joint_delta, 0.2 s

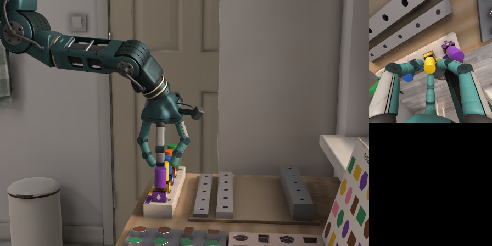R joints 48 6 80 32 -61 124, 369 -249 99, -1 0 -100, -100 3 1, 34, tips 0 -26 152, 22 13 153, -22 13 153. Torso joints 844. Base. Camera -172 -1321 422, 48 86 -19, 87 -49 0

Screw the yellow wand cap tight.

R529555426577342239501t500500500i500501500m501500500 B500500500
